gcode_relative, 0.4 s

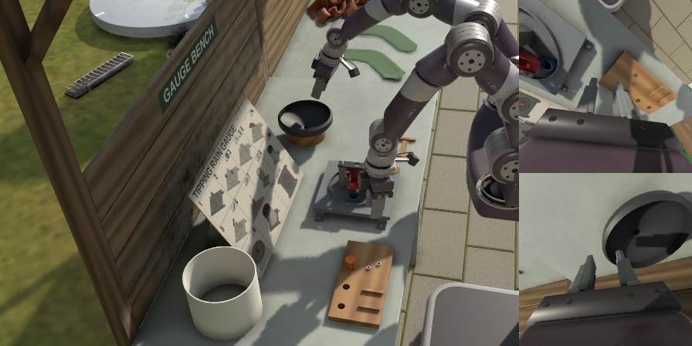R 617 -262 125, 33 -5 -94, 15 99 0, 39. L 360 245 128, 8 3 -100, -43 90 -1, 31. Base. Camera 172 1443 1274, 29 -71 -64, -95 -29 -11

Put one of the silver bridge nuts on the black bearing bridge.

T1 G91 G1 X0.0 Y0.4 Z0.1
T2 G91 G1 X-20.1 Y69.0 Z-31.0 A-1.9 B4.1 C7.8 S30.9
